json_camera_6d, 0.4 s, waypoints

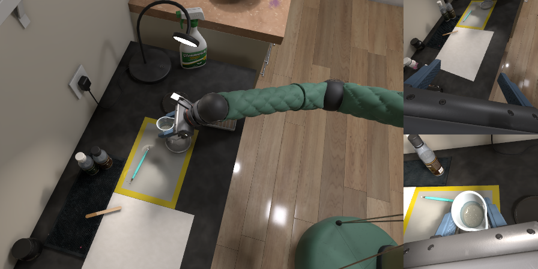R -128 -24 920, -77 25 59, 4 -90 43, 49. L -54 473 516, -27 -41 87, 91 19 37, 110. Camera 1674, 3 -43 -90
{"right": {"position": [-0.128, -0.024, 0.920], "rotation": [-0.638, -0.350, -0.686, 0.037, -0.904, 0.427], "gripper": 0.049}, "left": {"position": [-0.054, 0.473, 0.516], "rotation": [0.313, -0.892, -0.326, 0.912, 0.186, 0.365], "gripper": 0.110}}

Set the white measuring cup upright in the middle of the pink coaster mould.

{"right": {"position": [-0.090, -0.083, 0.950], "rotation": [-0.637, -0.378, -0.672, 0.084, -0.900, 0.427], "gripper": 0.048}, "left": {"position": [-0.054, 0.473, 0.516], "rotation": [0.313, -0.892, -0.325, 0.912, 0.187, 0.366], "gripper": 0.110}}
